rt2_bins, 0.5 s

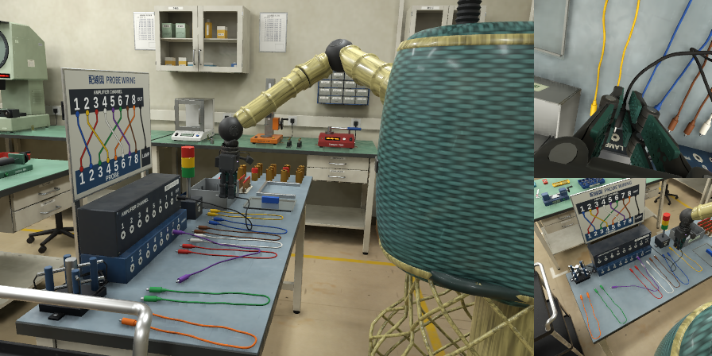R 684 -460 96, 4 -1 -100, -3 100 -1, 11. Base. Camera 256 945 492, 19 -95 -22, -98 -21 3

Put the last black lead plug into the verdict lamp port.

0 167 139 91 128 128 128 254 128 128 128
